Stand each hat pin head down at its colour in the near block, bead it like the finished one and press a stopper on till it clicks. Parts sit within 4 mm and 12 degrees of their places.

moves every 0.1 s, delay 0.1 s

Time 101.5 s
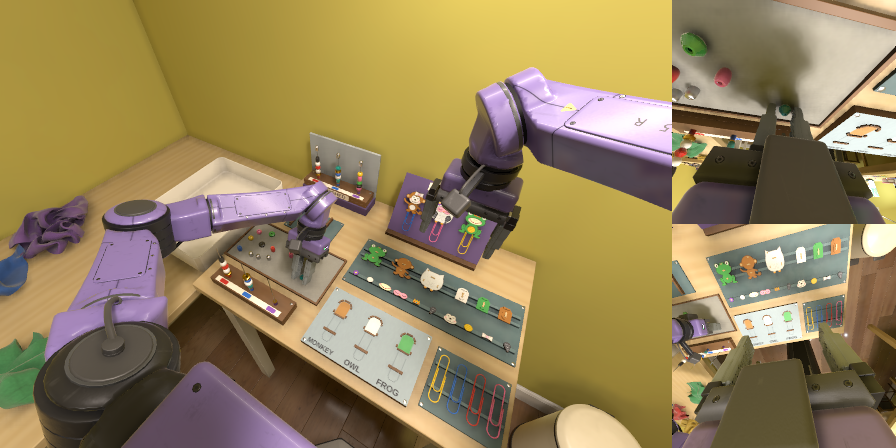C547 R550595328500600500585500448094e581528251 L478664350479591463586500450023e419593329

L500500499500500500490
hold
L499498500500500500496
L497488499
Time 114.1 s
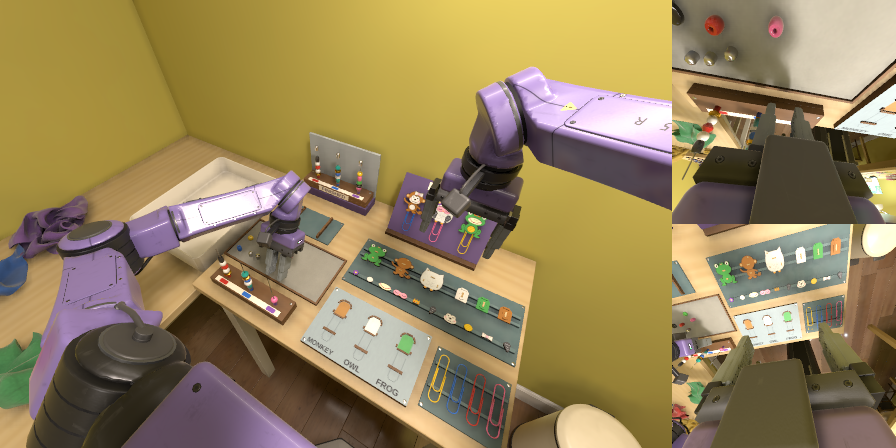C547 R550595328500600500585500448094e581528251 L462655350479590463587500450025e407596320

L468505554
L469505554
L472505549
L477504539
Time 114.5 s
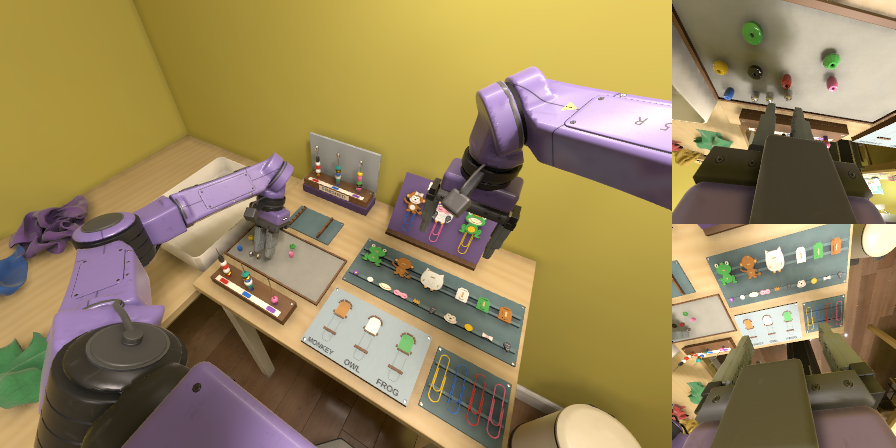C547 R550595328500600500585500448094e581528251 L451657369479590463587499450025e411595323

L485503526
L492502513
hold
hold
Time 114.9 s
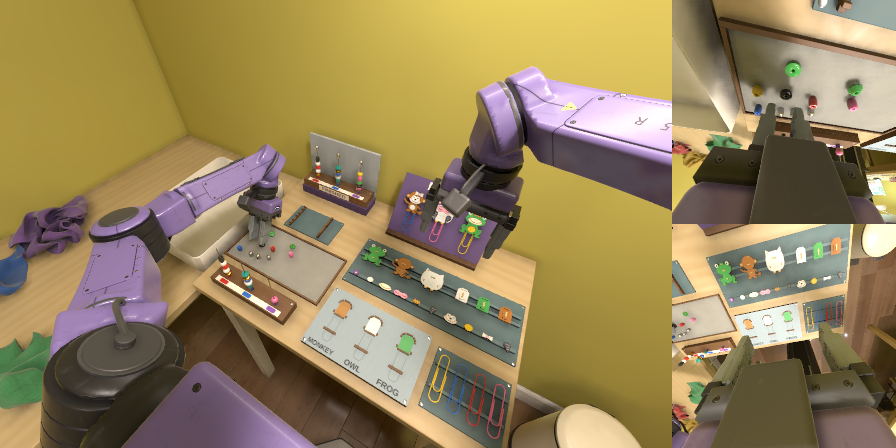C547 R550595328500600500585500448094e581528251 L446658378479591463587500450025e416595326

hold
L500506500
L500513500
L500517500
L501515500
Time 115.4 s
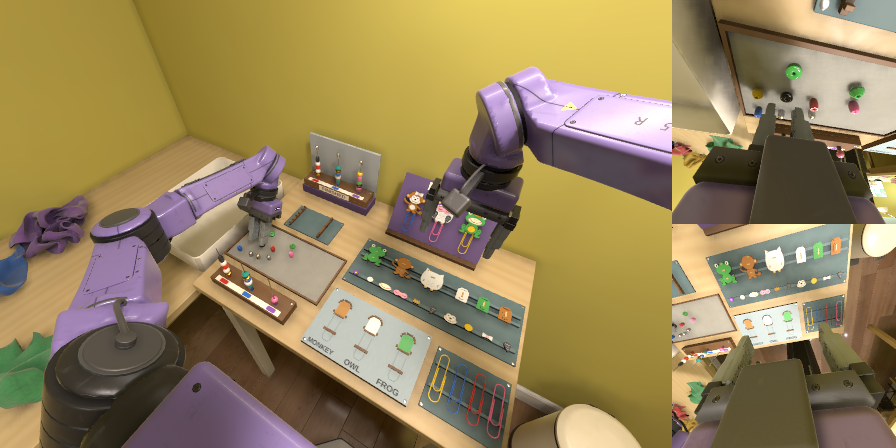C547 R550595328500600500585500448094e581528251 L446660378479591464586500450025e416596326

L501509500
hold
L500501499
hold
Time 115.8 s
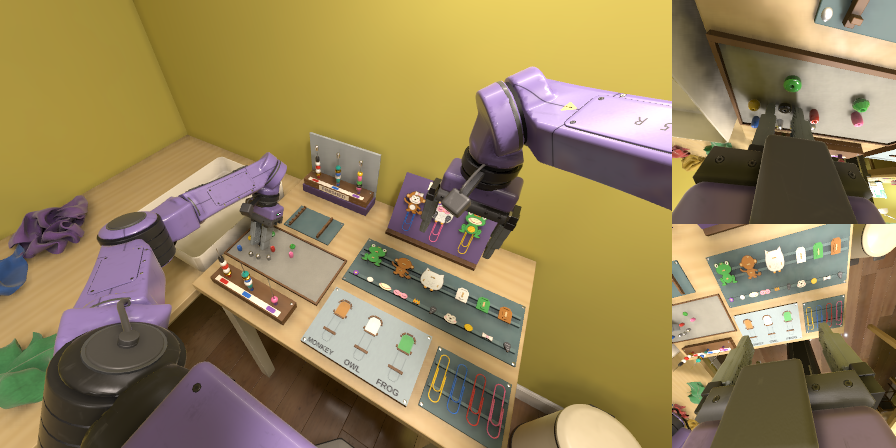C547 R550595328500600500585500448094e581528251 L446664378479591463586500450025e417597326

L500500500500500500490
hold
hold
hold
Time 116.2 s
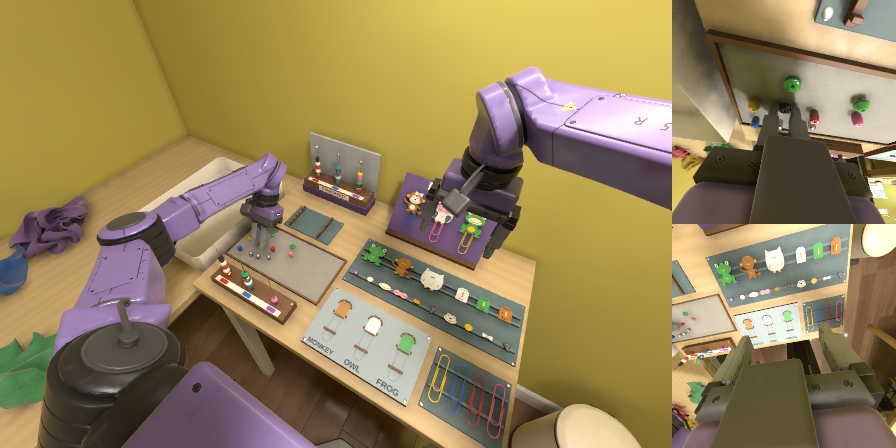C547 R550595328500600500585500448094e581528251 L446664378479591463586500450018e417597326

L501493497500500500496
L503480493
L506464489
L509450484
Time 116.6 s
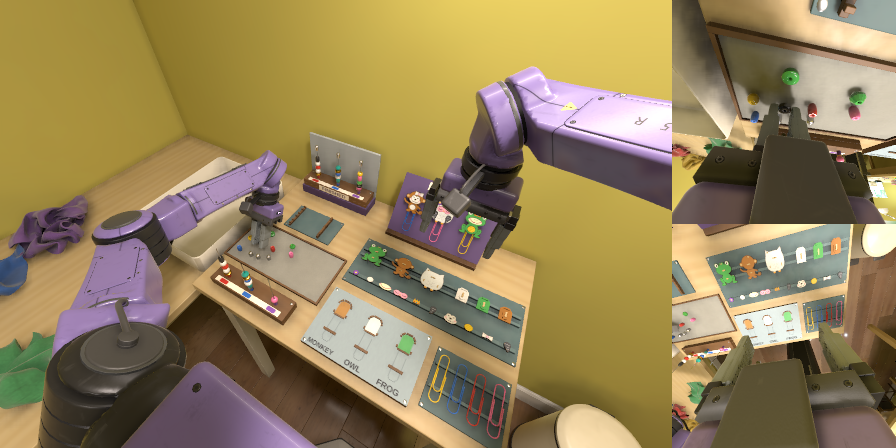C547 R550595328500600500585500448094e581528251 L446660377479591464586500450018e416596326

L512443480
L513441477
L515445471
L517452462
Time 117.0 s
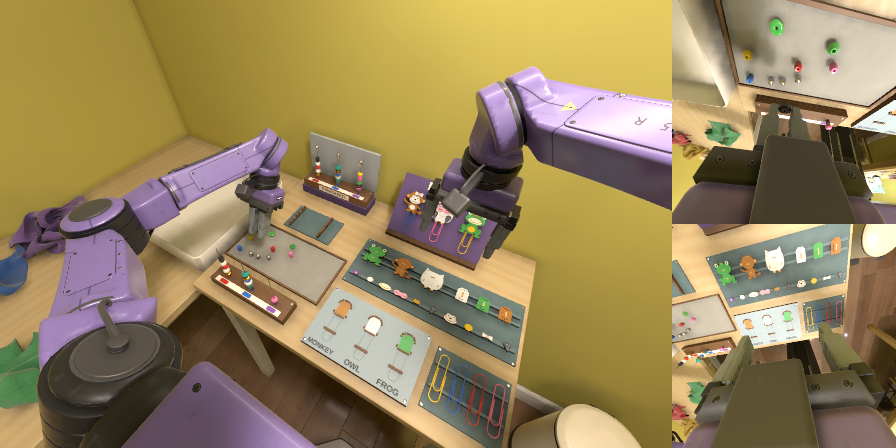C547 R550595328500600500585500448094e581528251 L450641370479591464586500450018e410588325

L520464452
L521478444e483489488
L522490440
L522497439
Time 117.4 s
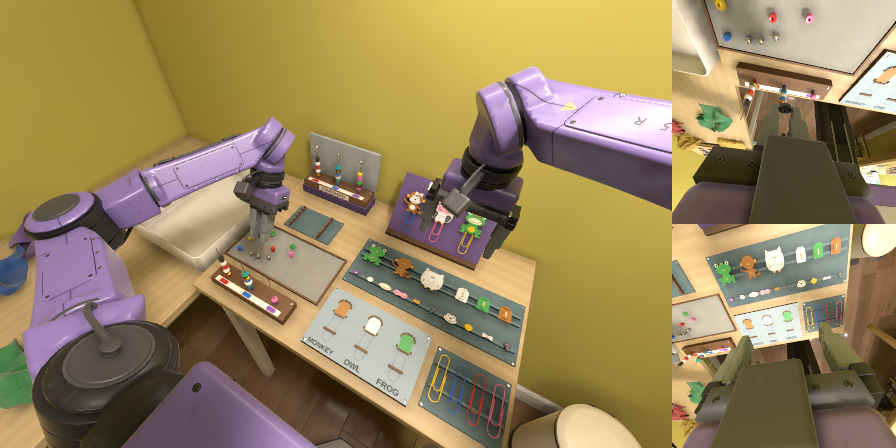C547 R550595328500600500585500448094e581528251 L458629354479591465586501449018e405583321

L520501445
L515501456
L510501471
hold
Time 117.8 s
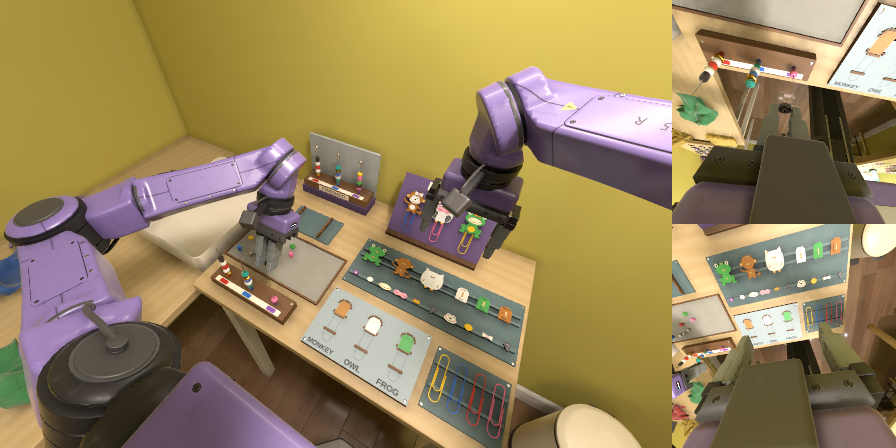C547 R550595328500600500585500448094e581528251 L464629335479591464586500449018e401582318

L502501495
hold
L501500500
hold
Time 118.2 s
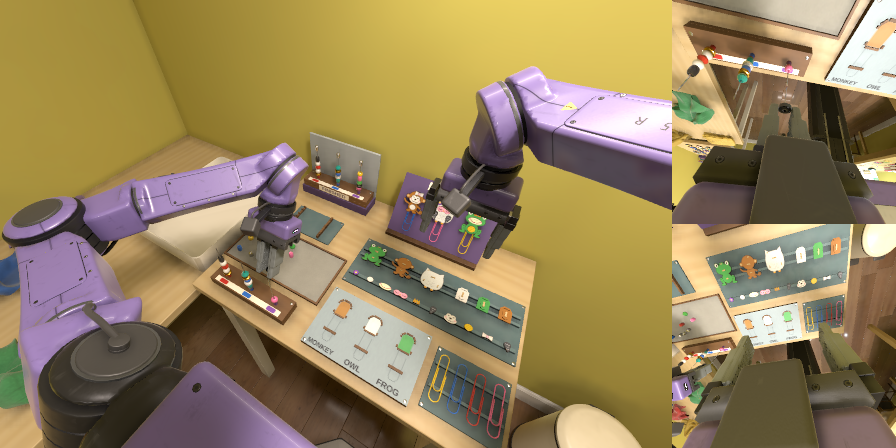C547 R550595328500600500585500448094e581528251 L465629333479591463586500450018e401582318

L499499498
L496500493
L495501491
L495502491
L497503494
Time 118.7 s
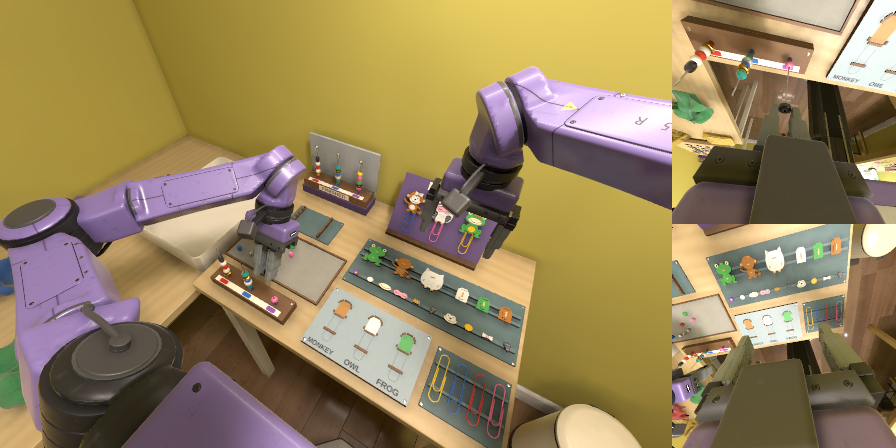C547 R550595328500600500585500448094e581528251 L464629331479591464586500450018e399581317

L498504497
L500506499
L500509500
L500515500
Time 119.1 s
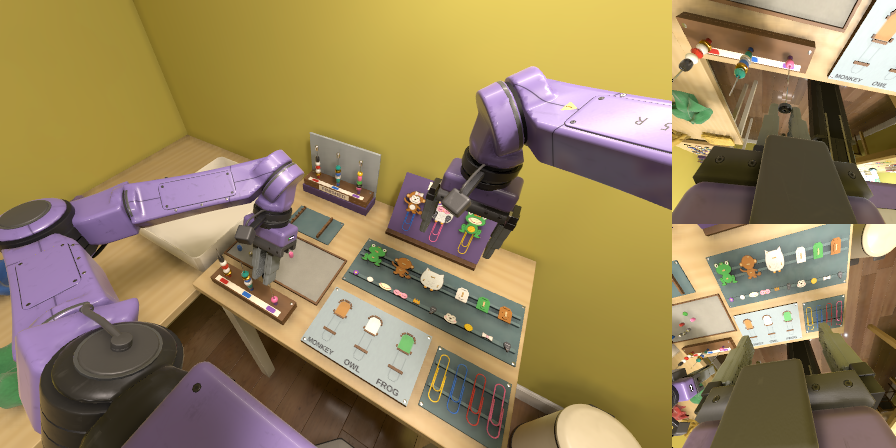C547 R550595328500600500585500448094e581528251 L463631330479591463586500450018e398581316

L500522500
L501530500e503514500
L501537500e502524498
L500540500e502529496
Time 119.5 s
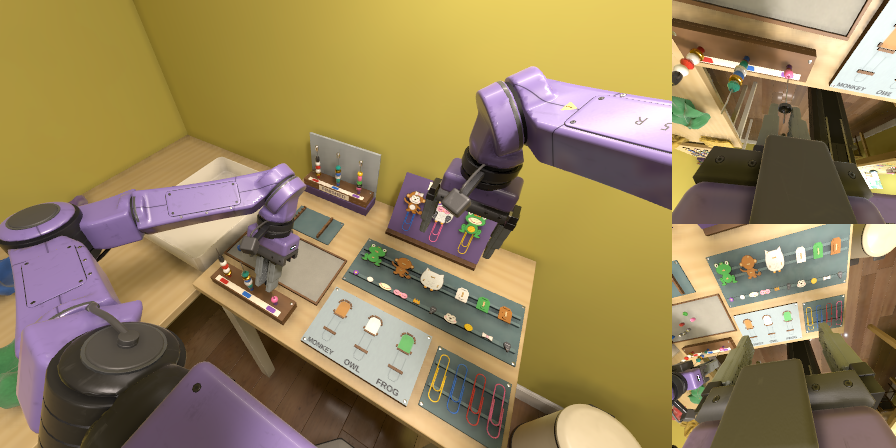C547 R550595328500600500585500448094e581528251 L463639330479591463586500450018e399582316

L499536500e501525495
L499528500e502519496
L500516499
hold
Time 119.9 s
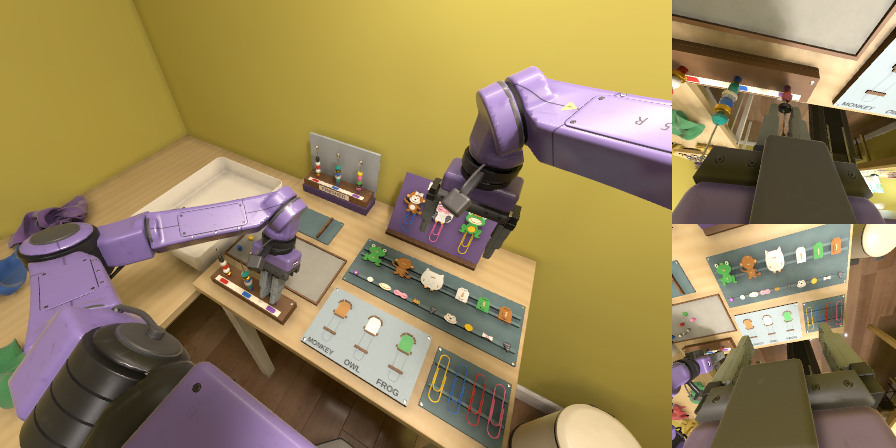C547 R550595328500600500585500448094e581528251 L463651330479591463586500450018e399592314

hold
L500500500
hold
L500500500500500500510
L500500500500500500505
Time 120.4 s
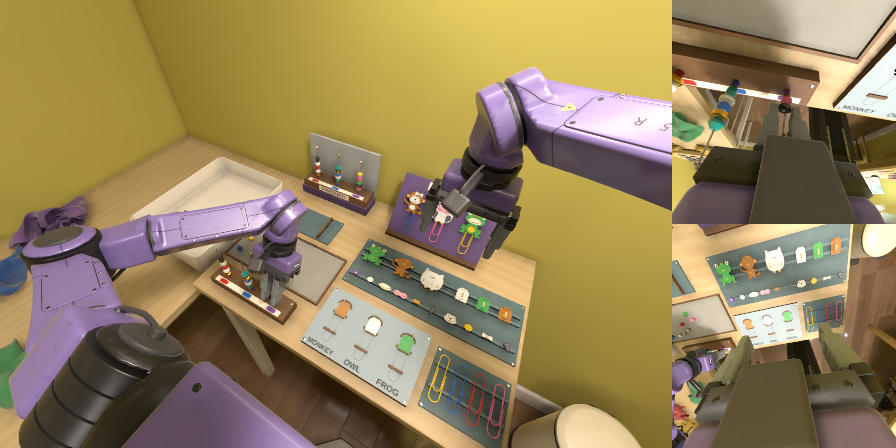C547 R550595328500600500585500448094e581528251 L463652330479591463586500450018e400593314

hold
hold
L501499501
L506498509
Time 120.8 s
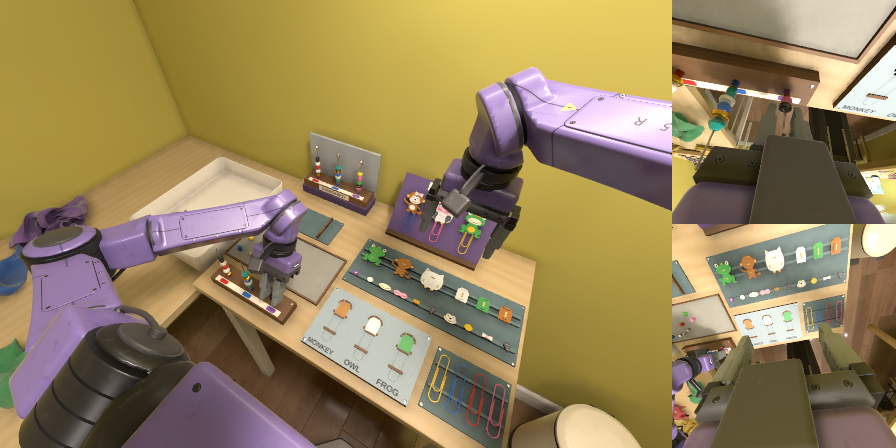C547 R550595328500600500585500448094e581528251 L463652330479591463586500450023e400593314

L511497519e514508511
L515497531500498500500e520506517
L514499541500496500500e523504519
L510503548500491500500
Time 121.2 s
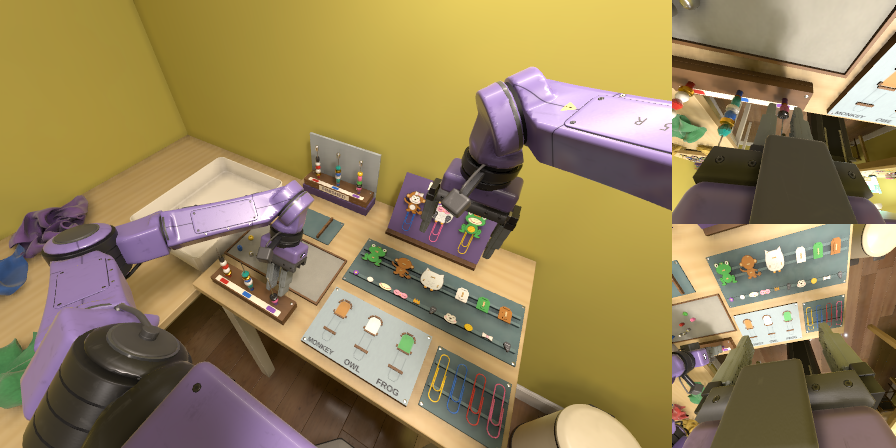C547 R550595328500600500585500448094e581528251 L467651337479591463587500451023e404595317

L505508552501488500500
L502510553501485500500
L501511554501485500500
L501511554501485500500
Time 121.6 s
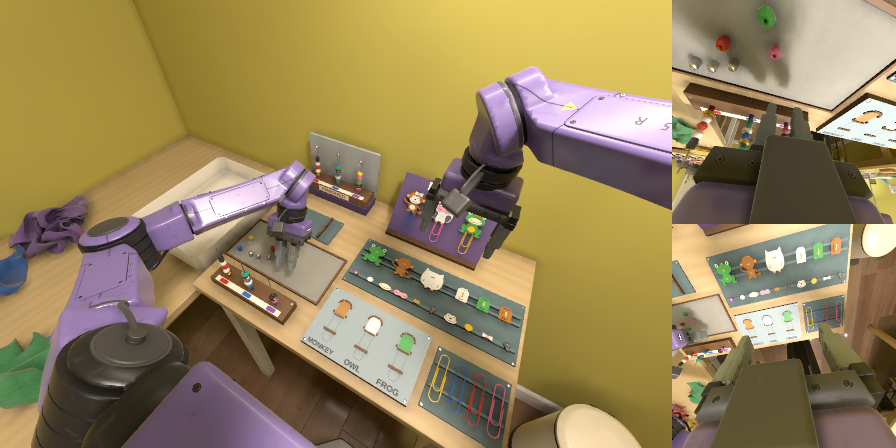C547 R550595328500600500585500448094e581528251 L469654356485590460593500464023e412597323

L501511551501486500500
L500509542501489500500
L500506530501492500500
L500503516
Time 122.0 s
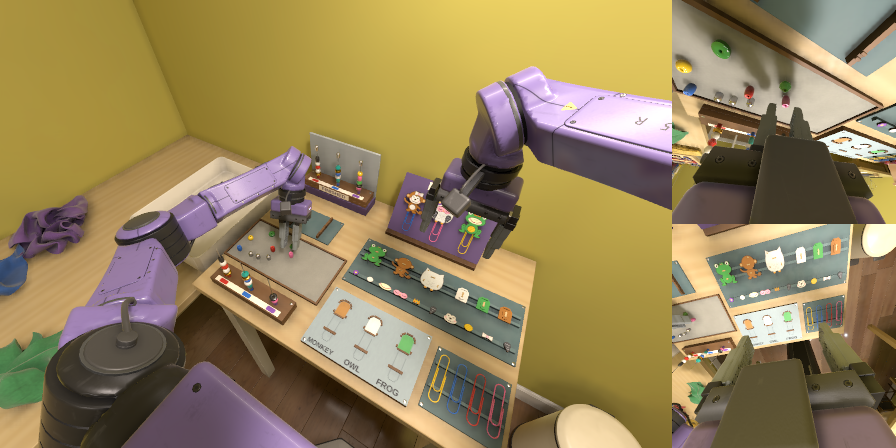C547 R550595328500600500585500448094e581528251 L469657372491590458598500479023e422599328

L500501506501498500500
hold
L500500500
hold
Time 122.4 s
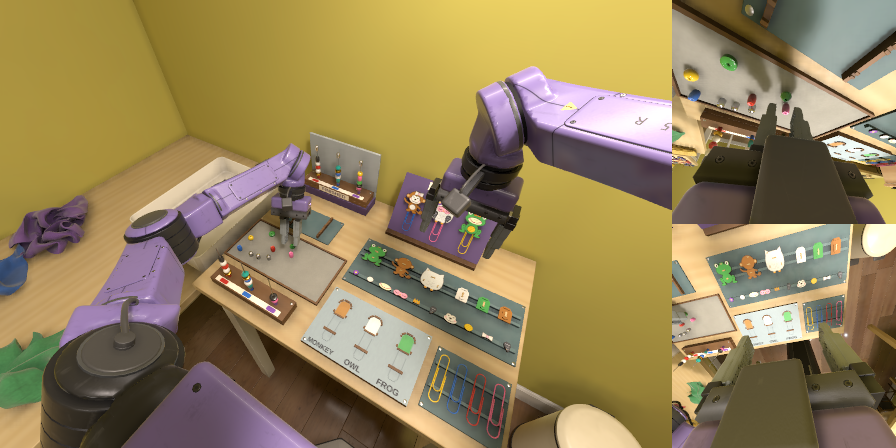C547 R550595328500600500585500448094e581528251 L469658375492591459598500482023e425599330

L500502500
L500507500
L500513500
L500516500
L500515499
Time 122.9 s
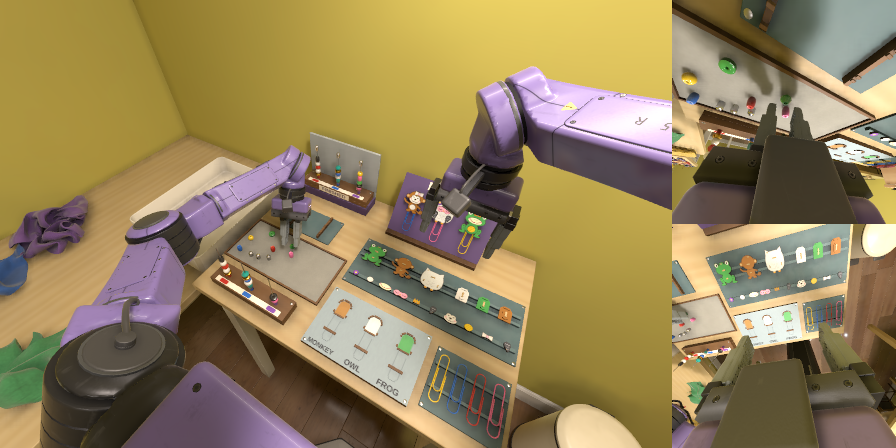C547 R550595328500600500585500448094e581528251 L469660376492591459598500482023e426600330

L500510500
hold
L500501500
hold
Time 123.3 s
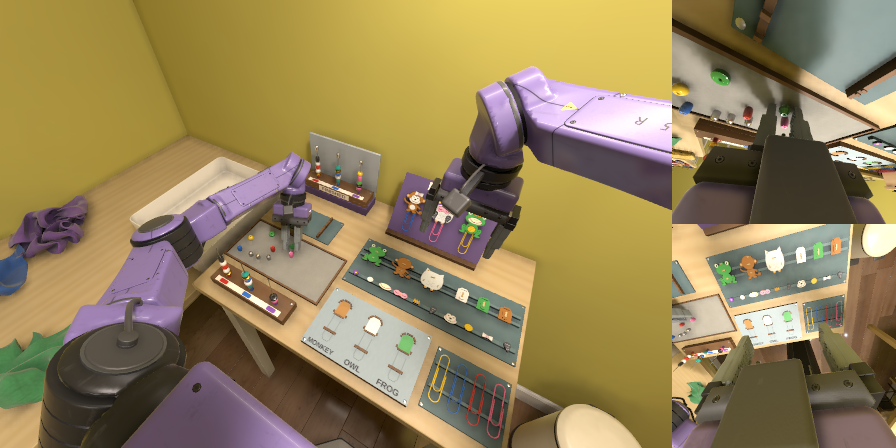C547 R550595328500600500585500448094e581528251 L469664376492591459598500482023e427602329

L500500499500500500490
hold
hold
hold
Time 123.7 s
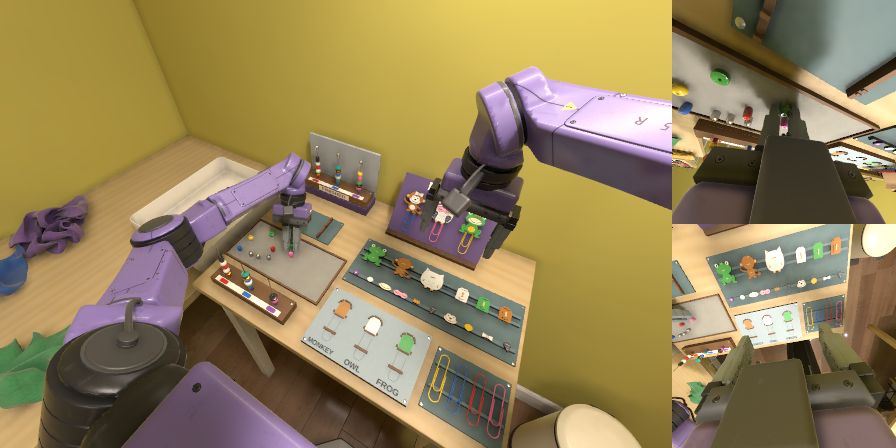C547 R550595328500600500585500448094e581528251 L469664375492591459598500482016e427602329

L500498499
L500487497500503500496
L500473494500507500500
L501457491500512500500
L501447488500515500500
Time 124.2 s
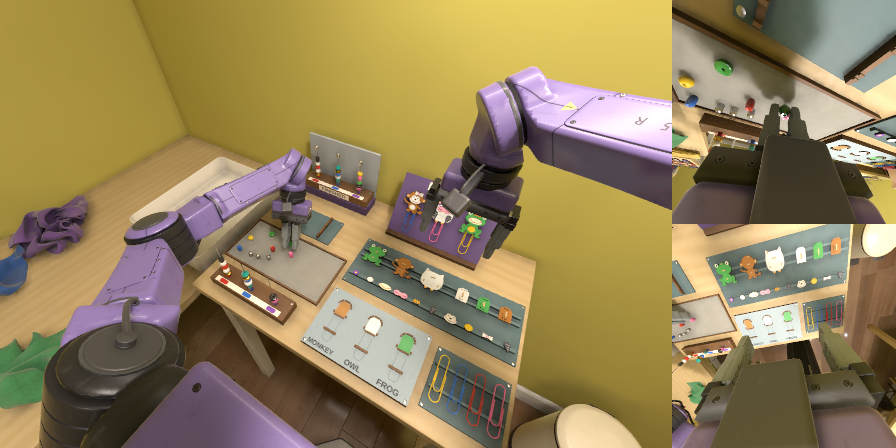C547 R550595328500600500585500448094e581528251 L469658374490591459597500477015e425600329

L501442484499516500500
L500442480499516500500
L499448470499514500500
L497456460499512500500
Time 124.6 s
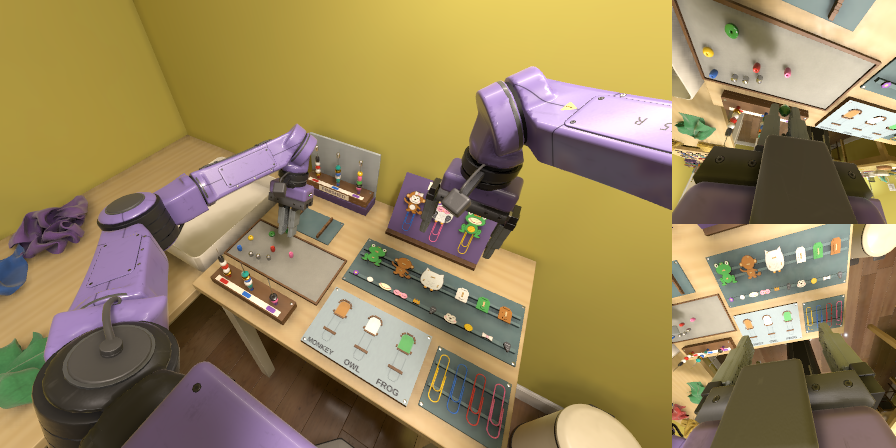C547 R550595328500600500585500448094e581528251 L469639369483591462591500459015e420590330

L494470449499509500500
L493483443
L492494439
L492499441
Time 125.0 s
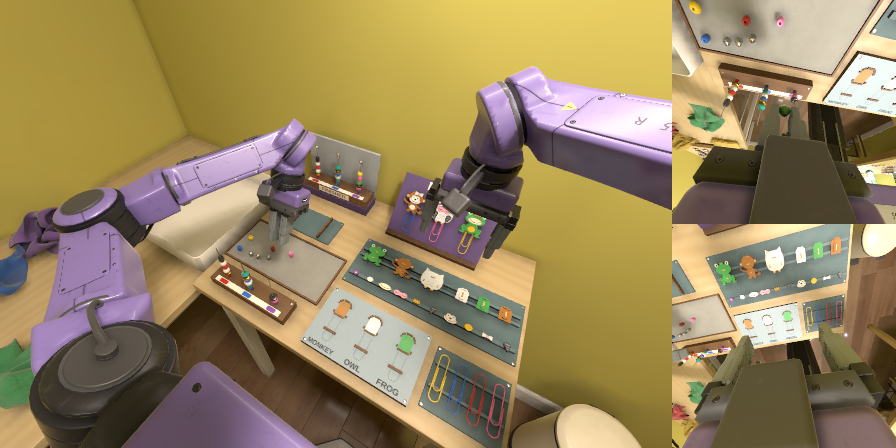C547 R550595328500600500585500448094e581528251 L467629351479591465587500450015e410584326

L493501450
L495501463
L498501479499500500500
hold
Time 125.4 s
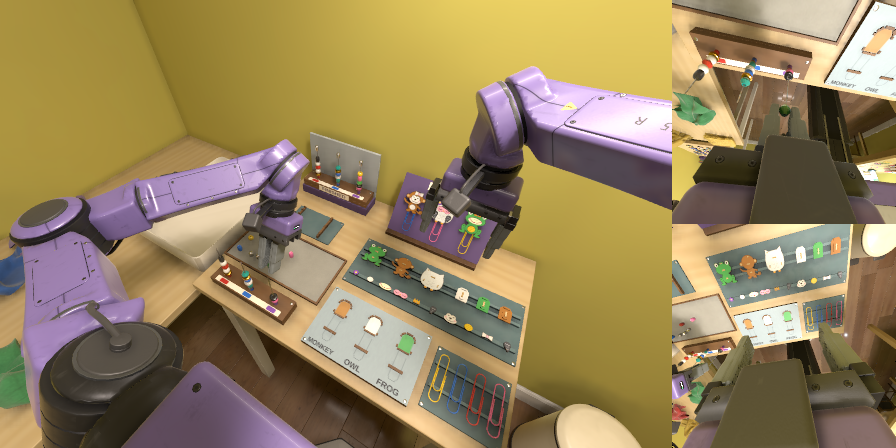C547 R550595328500600500585500448094e581528251 L465629335479591464587500450015e402583319

hold
hold
hold
L497499496
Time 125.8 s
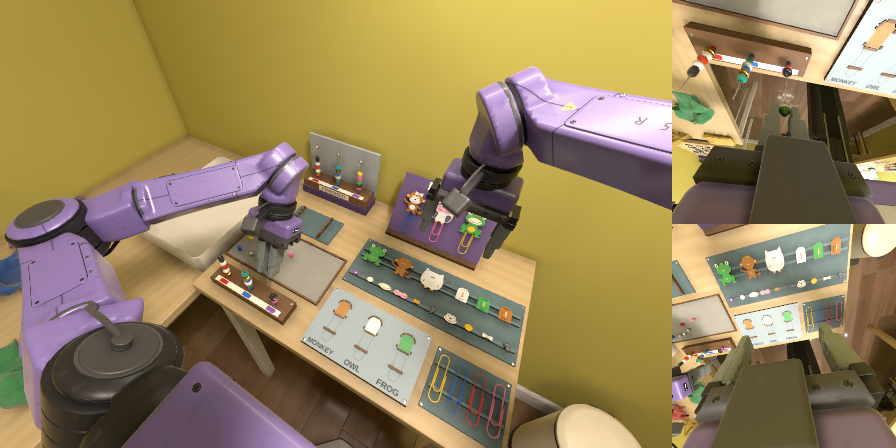C547 R550595328500600500585500448094e581528251 L465629333479591463586500450015e401582318

L496500492
L495501491
L496502492
L498503496
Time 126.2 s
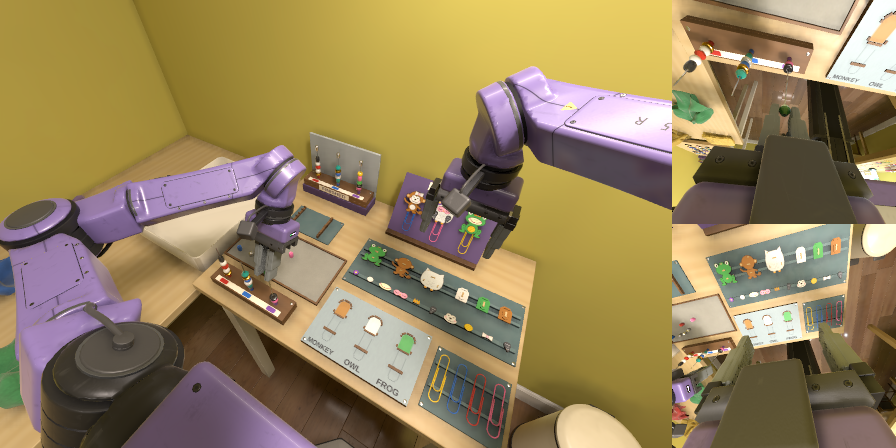C547 R550595328500600500585500448094e581528251 L464629331479591464586500450015e399582317

L499505498
L500508500
L500511500
L500517500
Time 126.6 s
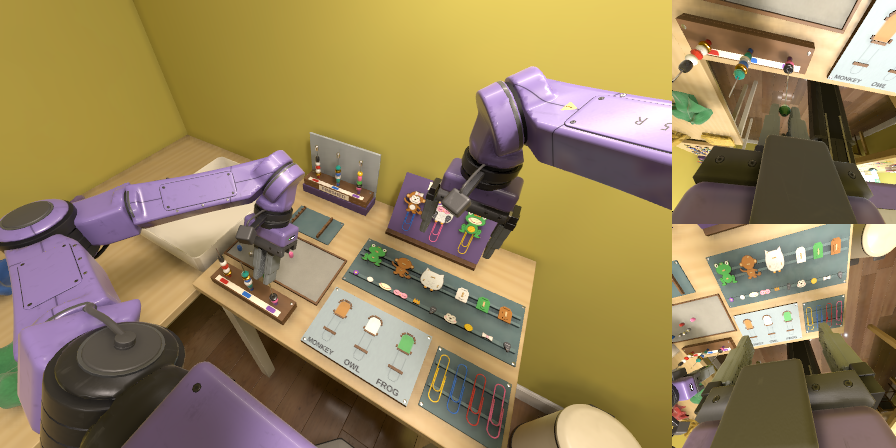C547 R550595328500600500585500448094e581528251 L463631330479591464586500450015e398581316

L500524500
L500531500e502515499
L500536500e502521498
L500535500e502524497
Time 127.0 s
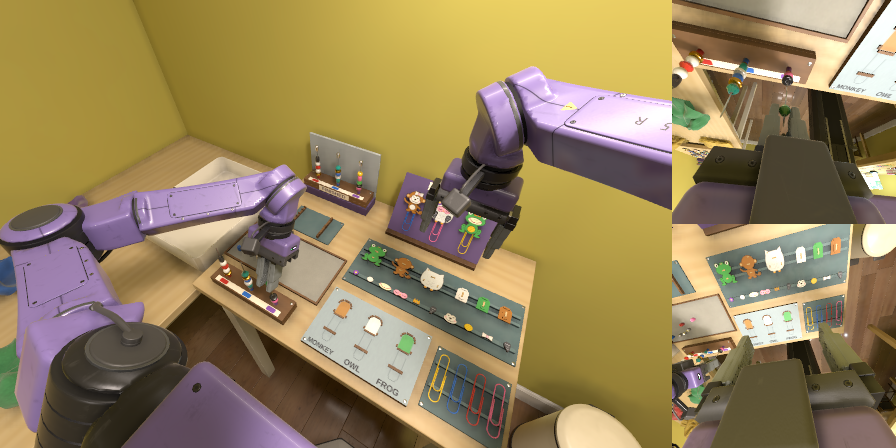C547 R550595328500600500585500448094e581528251 L463640330479591463586500450015e399583316

L500529500e502520497
L500518500
L500509500
hold
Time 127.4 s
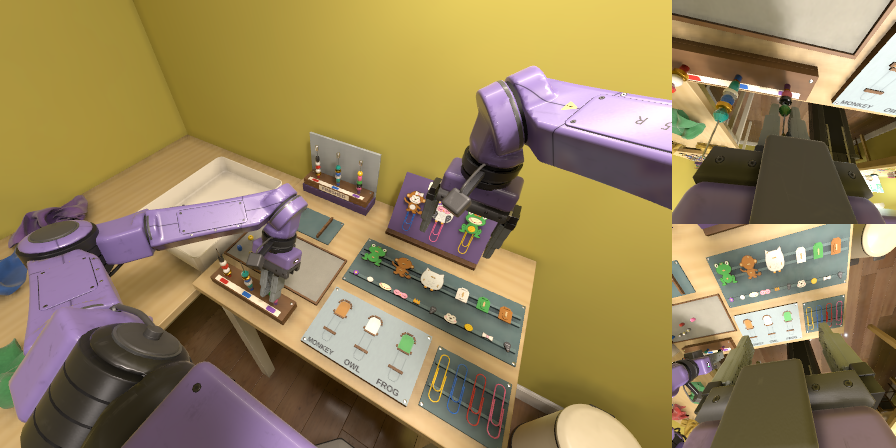C547 R550595328500600500585500448094e581528251 L463650330479591463586500450015e400591315

hold
hold
L500500499500500500510
L500500499500500500506
hold
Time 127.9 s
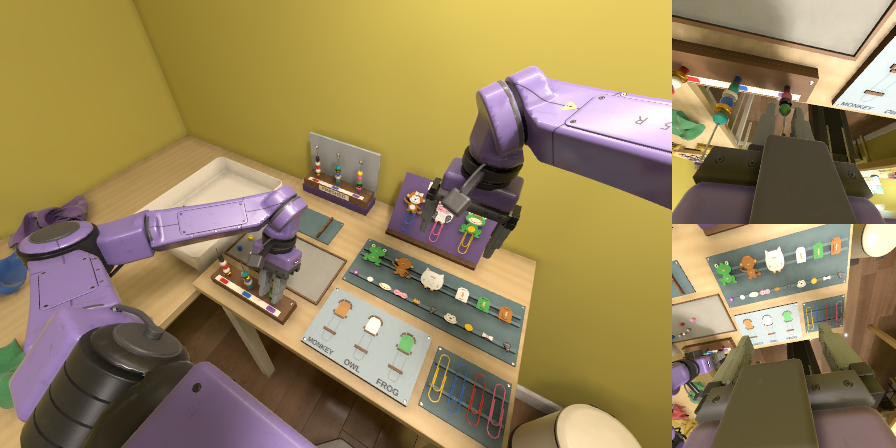C547 R550595328500600500585500448094e581528251 L463650330479591464586500450025e400591315

hold
L502499502
L507498511
L512497522
L514499535
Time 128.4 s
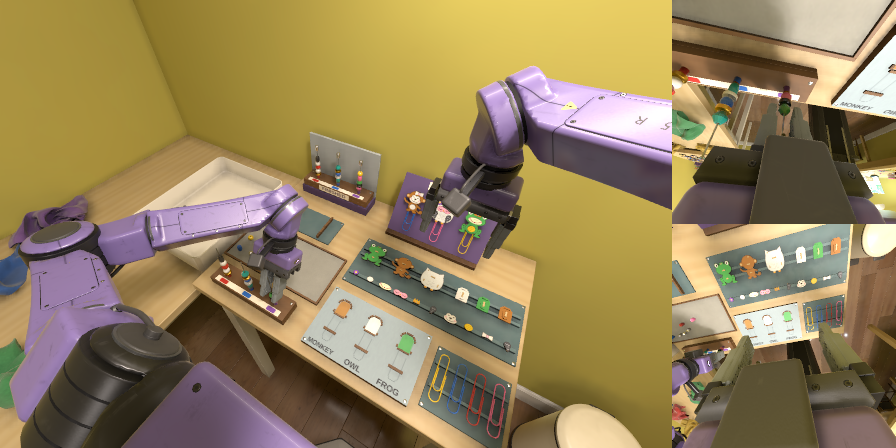C547 R550595328500600500585500448094e581528251 L464650331479591464586500450021e400592315

L513503544500500500497
L508509551
L503514555
L500517555
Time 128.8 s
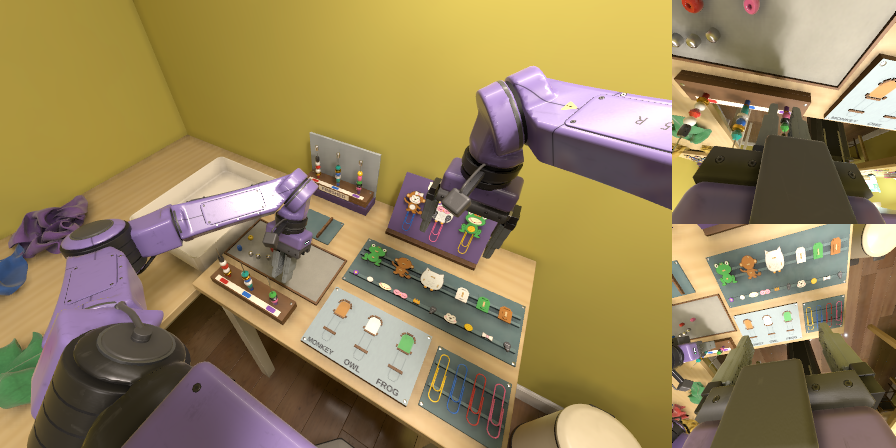C547 R550595328500600500585500448094e581528251 L468650345479590463587500450018e409596321

L499517552
L499514543
L499510531
L499506517
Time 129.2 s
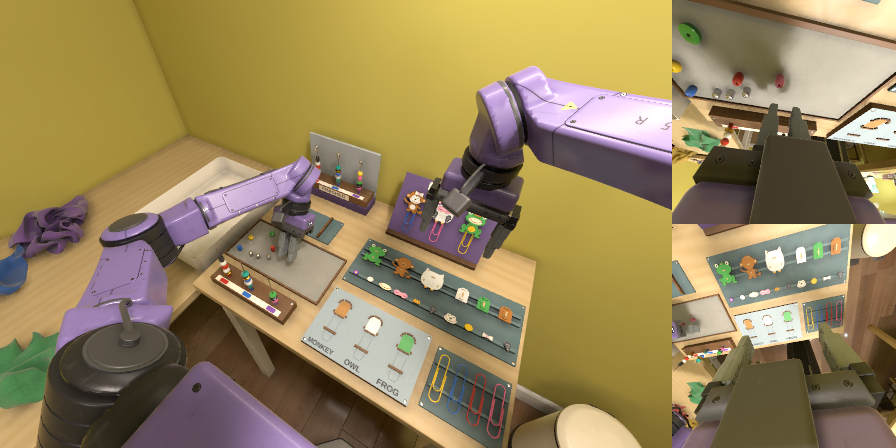C547 R550595328500600500585500448094e581528251 L468656364479590463587499450018e419598327

hold
hold
hold
hold
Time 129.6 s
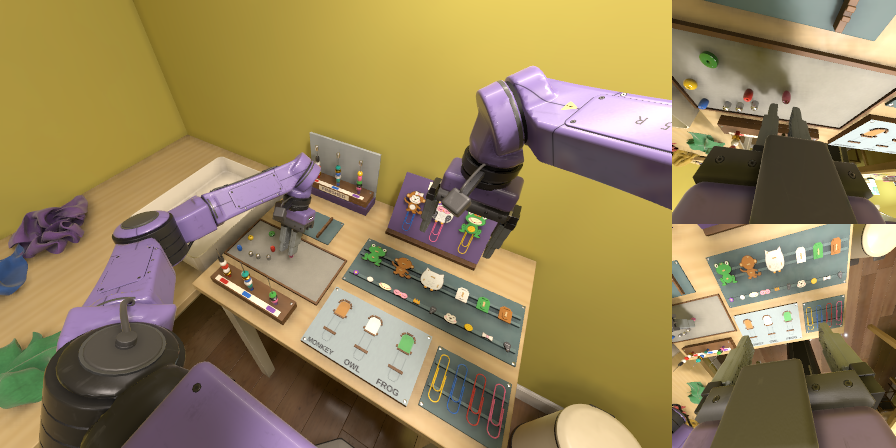C547 R550595328500600500585500448094e581528251 L468658368479591463587500450018e422599328

L500507500
L500513499
L500517499
L500515499
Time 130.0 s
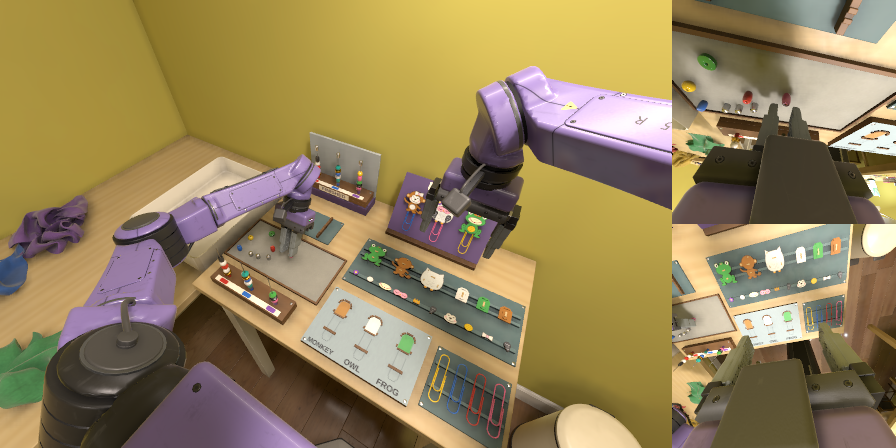C547 R550595328500600500585500448094e581528251 L468660368479591464586500450018e422600328

L500509500
hold
hold
hold
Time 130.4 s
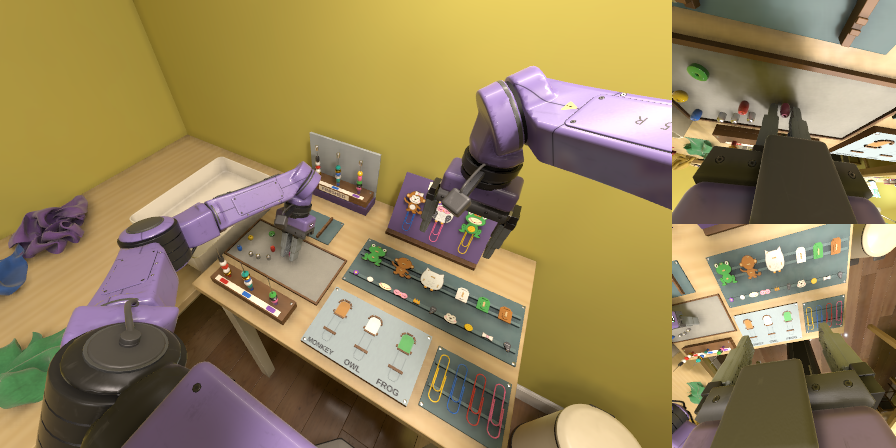C547 R550595328500600500585500448094e581528251 L468664368479591463587500450018e422601328

L500500500500500500491
hold
L500500500500500500497
hold
L500493498500500500497
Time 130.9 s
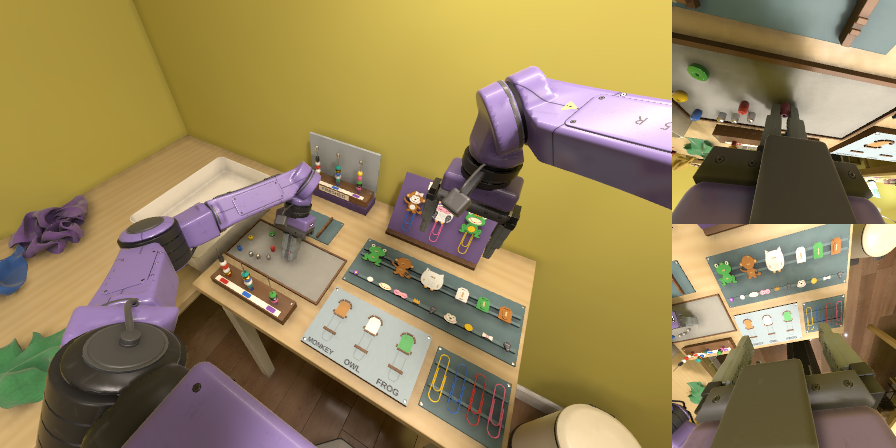C547 R550595328500600500585500448094e581528251 L468664368479591464587500450012e422601328

L501480495500500500497
L501463492500500500497
L501448489500500500505
L501440485
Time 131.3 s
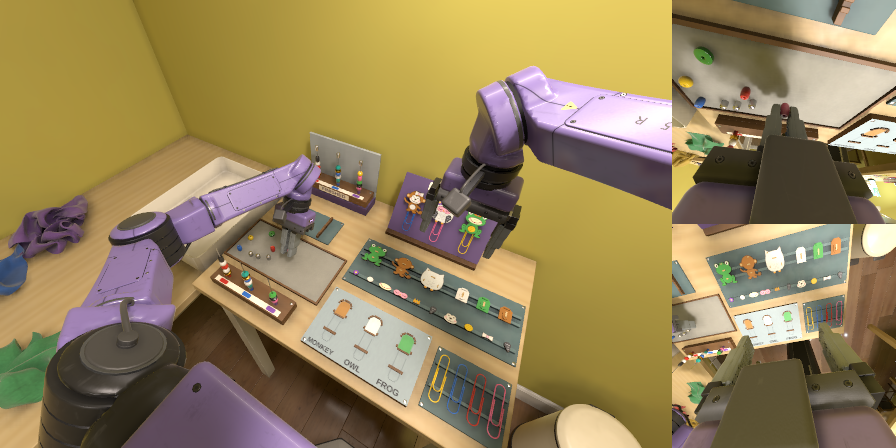C547 R550595328500600500585500448094e581528251 L468655366479591464586500450012e420599327

L500438480
L499444471
L496453459
L494468448499500501500
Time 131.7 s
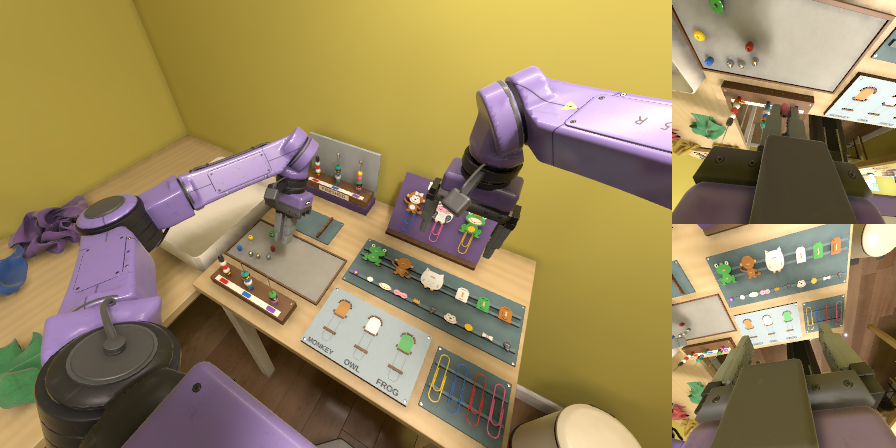C547 R550595328500600500585500448094e581528251 L468635359479591464586500450012e414589327

L492482440
L492494443
L494499453e478491483
L496501469
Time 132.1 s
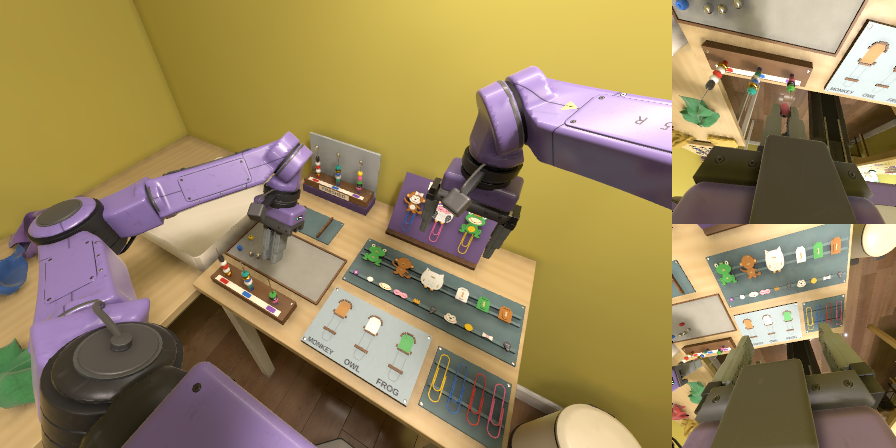C547 R550595328500600500585500448094e581528251 L466628339478591465586501449012e404585321

hold
hold
L500500500
L500500500
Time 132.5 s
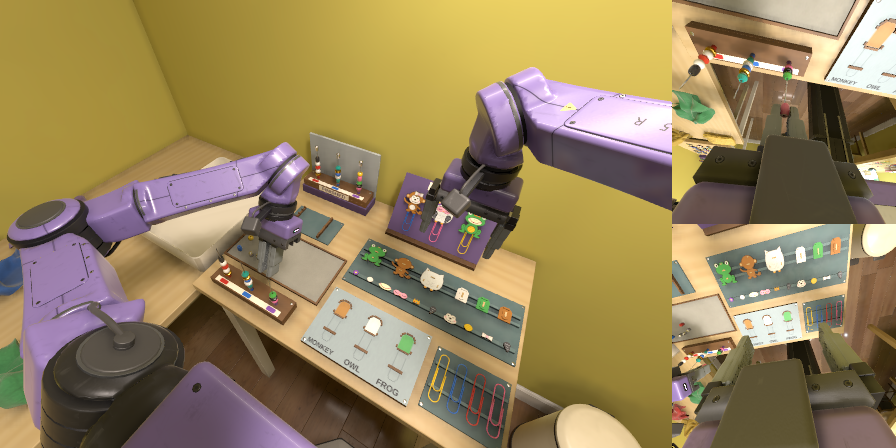C547 R550595328500600500585500448094e581528251 L465629333478591464586500450012e401583318

hold
L499500497
L497500494
L495501491
L495501492
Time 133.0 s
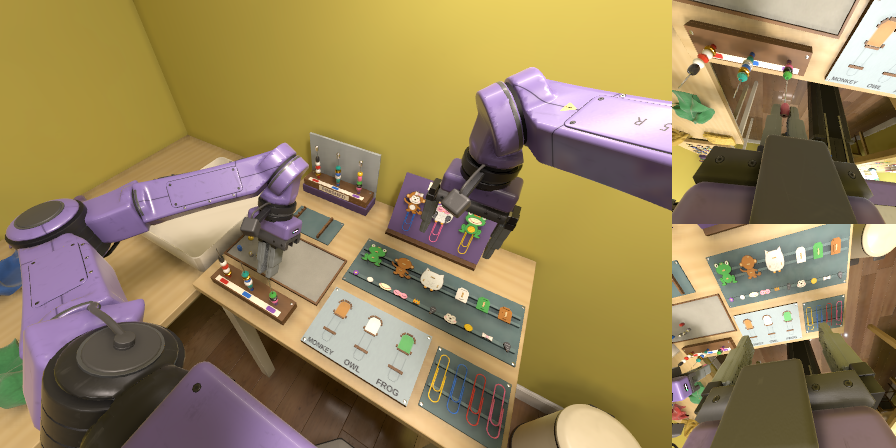C547 R550595328500600500585500448094e581528251 L465629333478591464586500450012e400583317

L496502494
L499504497
L500507499
L500509500
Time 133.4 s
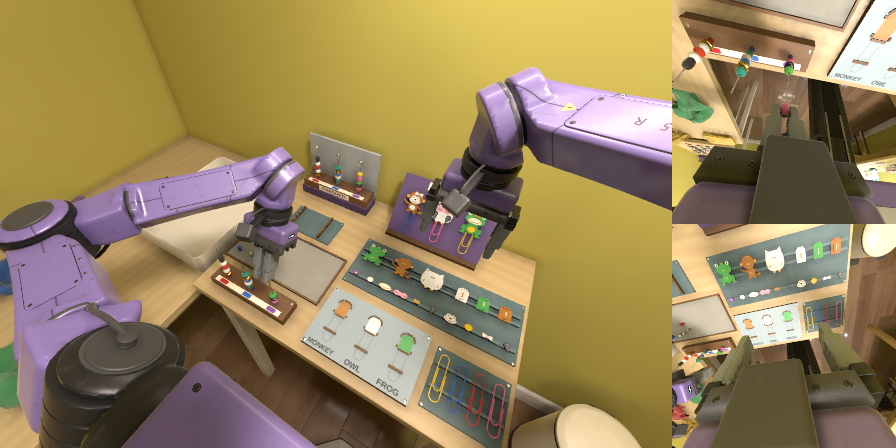C547 R550595328500600500585500448094e581528251 L463630330479591464586500450012e399582316

L500513500
L500517500
L500524500
L500530500e501512499
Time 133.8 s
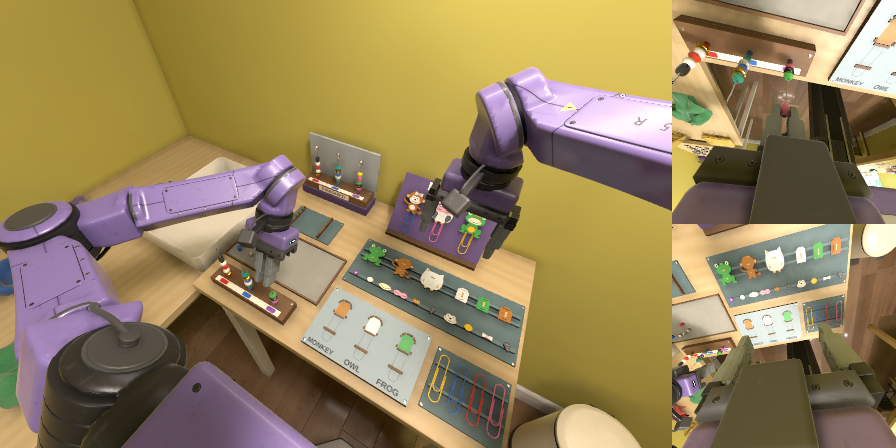C547 R550595328500600500585500448094e581528251 L463634330478591463586500450012e399582316

L500531500e501517498
L500526500e502518498
L500516500e501512498
hold
